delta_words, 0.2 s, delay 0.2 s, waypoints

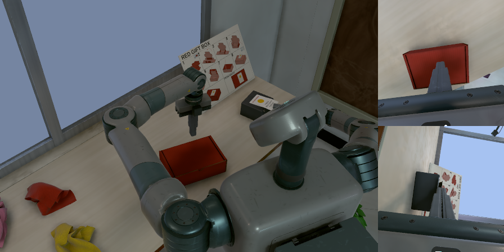R 396 1149 1358, -96 0 30, 0 -100 0, 0. L 14 1074 1115, -1 100 0, 92 1 40, 0. Base. Camera 1233, 0 68 73, 100 0 0

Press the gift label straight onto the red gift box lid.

R left 8 up 42 near 35 tipaway 0 close 1 L right 1 up 1 near 1 tipaway 0 B500500500
